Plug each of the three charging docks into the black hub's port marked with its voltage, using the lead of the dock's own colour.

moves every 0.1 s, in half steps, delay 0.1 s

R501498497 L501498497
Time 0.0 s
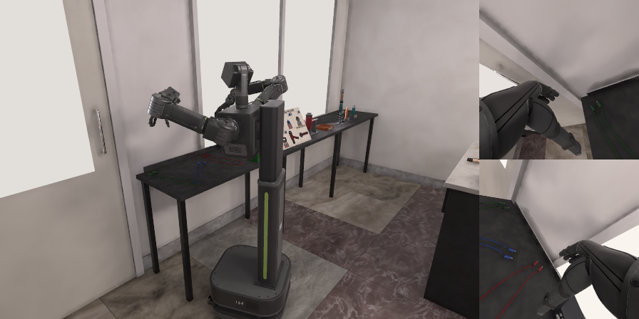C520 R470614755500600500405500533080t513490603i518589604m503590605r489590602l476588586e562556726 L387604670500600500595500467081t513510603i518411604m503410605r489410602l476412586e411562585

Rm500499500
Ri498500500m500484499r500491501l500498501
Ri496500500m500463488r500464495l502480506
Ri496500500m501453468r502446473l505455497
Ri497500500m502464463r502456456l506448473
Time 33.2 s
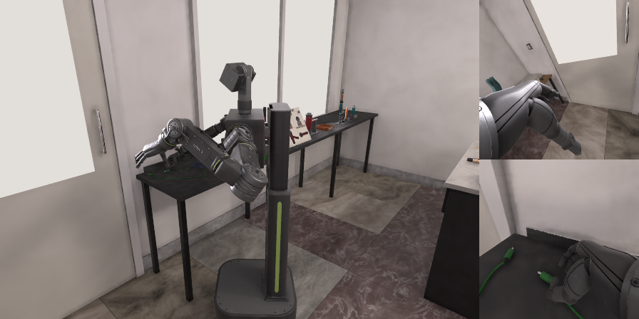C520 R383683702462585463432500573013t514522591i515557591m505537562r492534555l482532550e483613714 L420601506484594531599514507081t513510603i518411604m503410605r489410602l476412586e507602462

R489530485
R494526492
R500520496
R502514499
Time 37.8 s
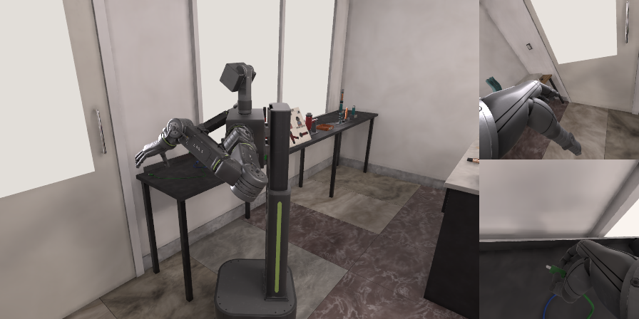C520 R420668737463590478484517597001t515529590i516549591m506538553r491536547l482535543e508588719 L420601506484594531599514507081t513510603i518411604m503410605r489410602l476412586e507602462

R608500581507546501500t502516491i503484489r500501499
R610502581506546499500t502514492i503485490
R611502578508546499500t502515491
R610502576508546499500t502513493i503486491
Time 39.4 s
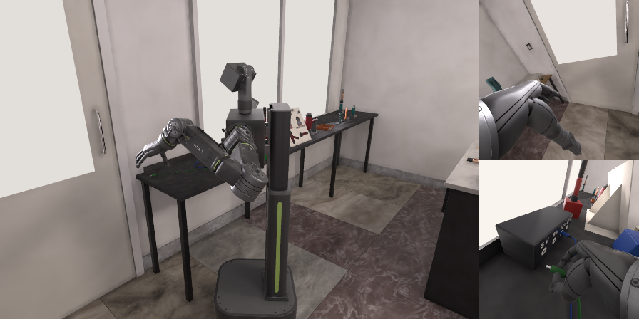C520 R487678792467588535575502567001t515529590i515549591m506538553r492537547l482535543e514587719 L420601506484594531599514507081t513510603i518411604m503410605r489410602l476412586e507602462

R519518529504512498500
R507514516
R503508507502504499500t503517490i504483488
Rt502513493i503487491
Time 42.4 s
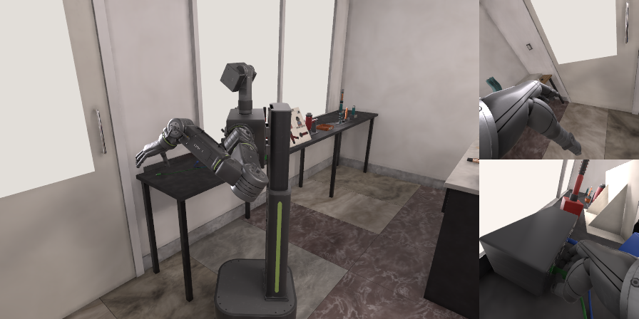C520 R485680804473590534578500562001t513529590i515549591m506538553r492537547l482535543e504597719 L421601506484594531599514507081t513510603i518411604m503410605r489410602l476412586e507602462

hold
R497498499
R500498496t504514492i503485490
R501498493t502505498i501494497
Rt500499500i500501500
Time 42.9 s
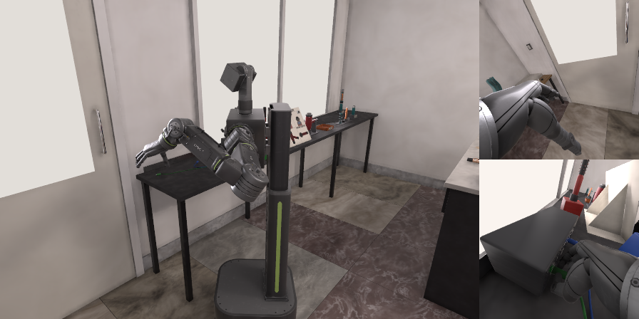C520 R485680804473590534578500562001t513530590i515550592m506538553r492537547l482535543e504596720 L421601506484594531599514507081t513510603i518411604m503410605r489410602l476412586e507602462

Rt500498500
Rt499497500i500502500
Rt500497500i500502500
R500500500t499494500i499505499m500500501r500499501l500500501
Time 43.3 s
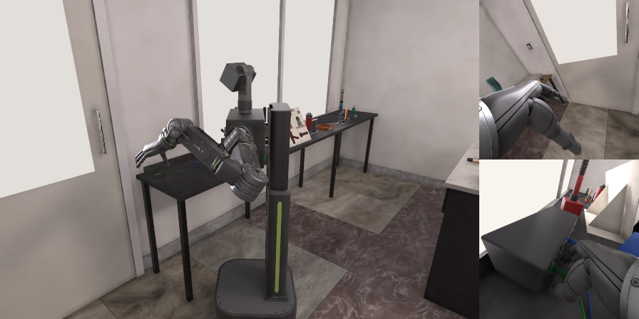C520 R485680804473590534578500563005t513527590i515552592m506538553r492537547l482535543e505596720 L420601506484594531599514508081t513510603i518411604m503410605r489410602l476412586e507602462

Rt500495500i499506499m500499505r500497503l501498502
Ri499504500m500498506r500499504l500498504
Rt501498500m500499506r500498504l500499503
Rm500500505r500500505l500500502
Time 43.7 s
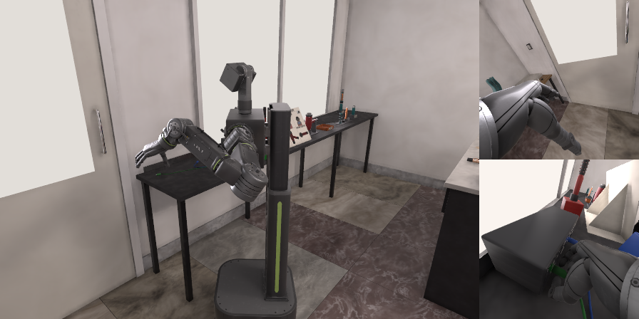C520 R485680804473590534578500563012t513522590i514558591m506536558r492535550l482533545e504596720 L420601506484594531599514507081t513510603i518411604m503410605r489410602l476412586e507602462

Rl500500501
Rm500500502r500500503l500500501
Rl500500501
Rm500500501r500500501l501500501
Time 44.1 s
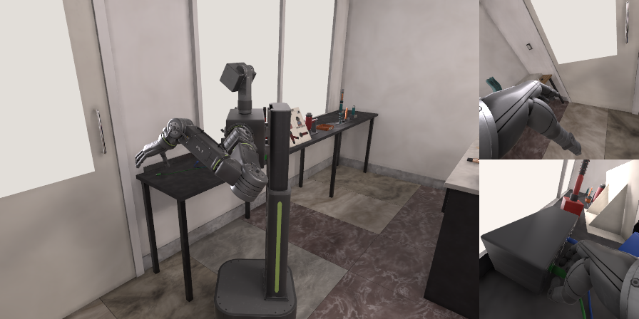C520 R485680804473590534578500563013t514522590i514558592m506536562r492534555l482533548e504596720 L420601506484594531599514507081t513510603i518411604m503410605r489410602l476412586e507602462

Rr500500501l501500501
Rl500500501
R503494497l500500501
R505486496l500500502
R509468492502498504500
R515448485503494507500
R525428478507490512500
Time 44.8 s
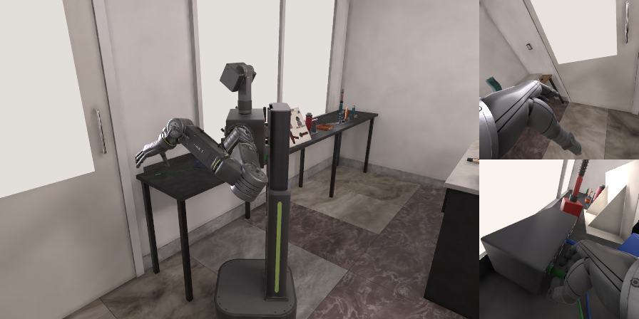C520 R486677803472590534578500563013t514522590i514558592m506536562r492534555l482533550e509592720 L420601506484594531599514507081t513510603i518411604m503410605r489410602l476412586e507602462

R534418474509484520500e590418482
R545416467507482525500e601416471
R554424463498482531500
R564438461487488530500
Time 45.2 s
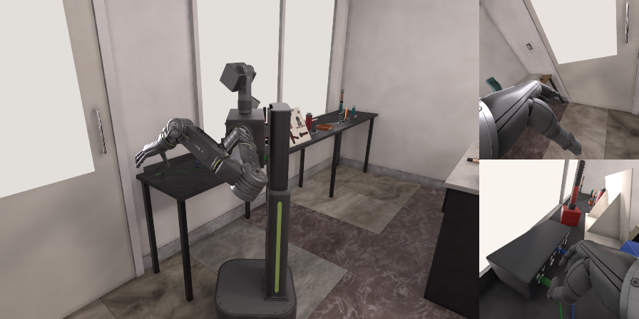C520 R491664799460584535572505569013t514522590i514558592m506536562r492534555l482533550e524578716 L420601506484594531599514507081t513510603i518411604m503410605r489410602l476412586e507602462

R568450461474496525500
R562460468471502517500
R547470477472504510500
R528482485479504507500
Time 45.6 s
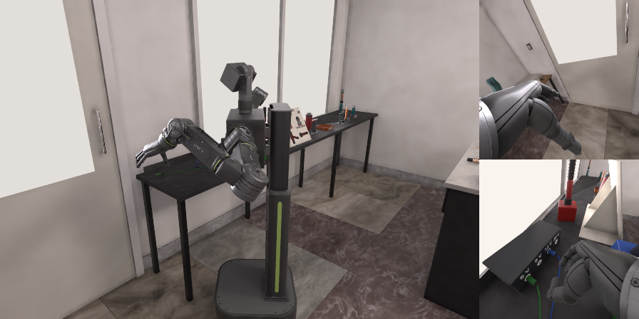C520 R501657793448582523569524569013t514522590i514558592m506536562r492534555l482533550e530568711 L421601506484594531599514507081t513510603i518411604m503410605r489410602l476412586e507602462

Re510494493
R507496495
R503498497
hold
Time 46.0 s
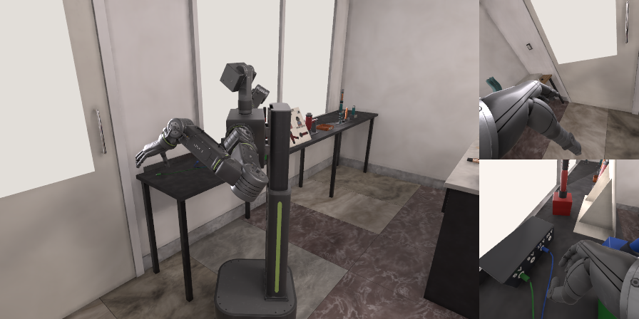C520 R504655791447582518569530566013t514522590i514558592m506536562r492534555l482533550e531567711 L420601506484594531599514507081t513510603i518411604m503410605r489410602l476412586e507602462

hold
B501500501
B505504505
B514512514
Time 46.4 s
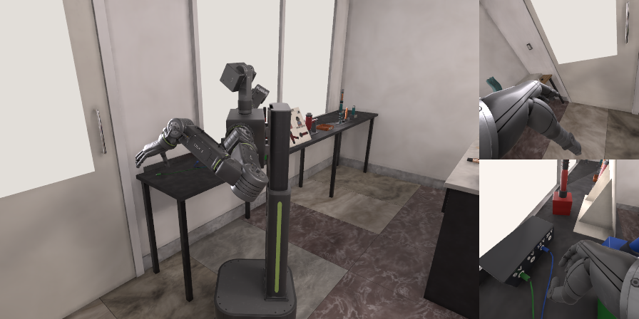C520 R502655791446582518568530566013t514522590i514558592m506536562r492534555l482533550e529567710 L421601506484594531599514508081t513510603i518411604m503410605r489410602l476412586e507602461

B524520524
B532528533
B539534539
B544538544
